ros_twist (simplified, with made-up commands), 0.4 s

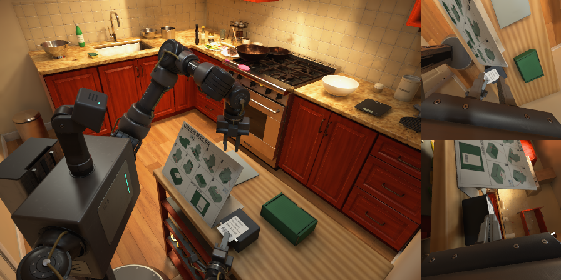R 488 47 76, 21 98 -5, 2 5 100, 0. L 479 223 361, 0 0 -100, 100 0 0, 30. Base. Camera 461 -522 924, -6 81 -58, 100 10 3

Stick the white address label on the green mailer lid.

right_twist: {linear: {x: -0.012, y: -0.011, z: 0.041}, angular: {x: 0.00, y: 0.00, z: 0.00}}
right_gripper: {position: 0.000}
left_twist: {linear: {x: 0.130, y: 0.025, z: -0.038}, angular: {x: 0.21, y: -0.10, z: -0.44}}
left_gripper: {position: 0.030}
cmd_vel: {linear: {x: 0.000, y: 0.000}, angular: {z: 0.000}}
